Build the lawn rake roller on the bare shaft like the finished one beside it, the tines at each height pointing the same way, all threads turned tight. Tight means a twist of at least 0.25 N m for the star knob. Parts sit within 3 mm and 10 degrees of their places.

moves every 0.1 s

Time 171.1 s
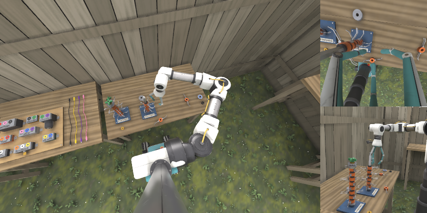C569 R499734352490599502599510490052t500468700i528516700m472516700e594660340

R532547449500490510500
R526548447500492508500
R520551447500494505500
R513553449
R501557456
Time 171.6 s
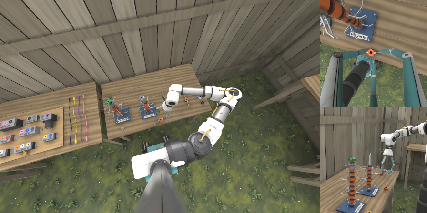C569 R508752335480598501598520501052t500468700i528516700m472516700e610668328

R490559466
R482552482e480528508
R479541496e478522511
R483525502
hold
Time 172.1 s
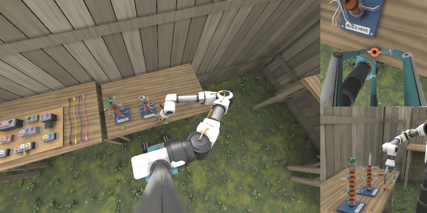C569 R504773326480598500598520501052t500468700i528516700m472516700e603678330

hold
hold
hold
hold
hold
R500505499
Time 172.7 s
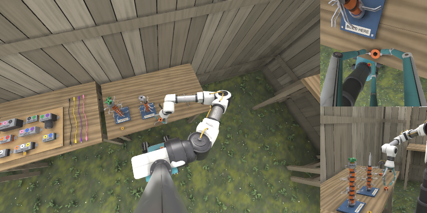C569 R503774326480598500598520501052t500468700i528516700m472516700e602679331

R500512499
R500520498
R500524498
R500524498
R500521499t500503500i497498500m503498500
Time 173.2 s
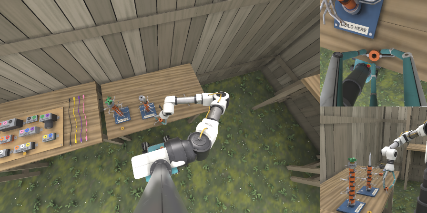C569 R503782326480598500598520501052t500468700i528516700m472516700e601682330

R500514499t500509500i492495500m508496500
R500508499t500502499i497498499m503498499
Rt500507499i491495498m509495498
Rt500504500i497498500m503498500
Rt500503501i497498501
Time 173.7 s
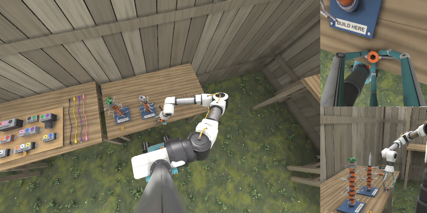C569 R503786326480598500598520501036t500475699i521512699m479512699e601684330

Rt500501500i498499500m502499500
Rt500505498i492496497m508496497
Rt500510496i487493495m513493495
Rm513493496
hold
R499492499
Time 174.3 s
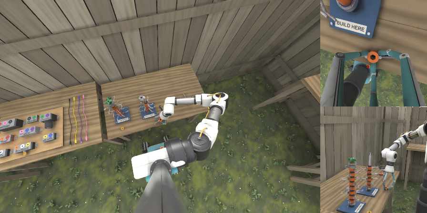C569 R503786326480598500598520501034t500476698i519511699m480512699e601684330

R499481499
R498464500500501500500t500508498m512492496
R498447500e510475502
R497435501500503500500e510471503
R495428501500504500500e508468505
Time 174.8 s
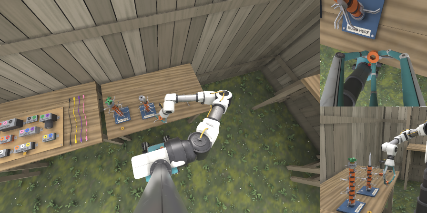C569 R503769326479598501598521499034t500476698i519512699m480512699e603678331

R493426502499505500500e505469506
R492425503499505500500e502469507
R490426505500506500500e499470508
R488426506500506500500e494469510
R486427508500506500500
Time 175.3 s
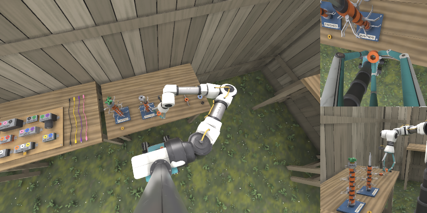C569 R500743328479598502597521492034t500476698i519512699m480512699e602666334

R483428510500506499500
R480429513500507499500
R476430515500507500500
R472433518500507500500
R468436521500506500500
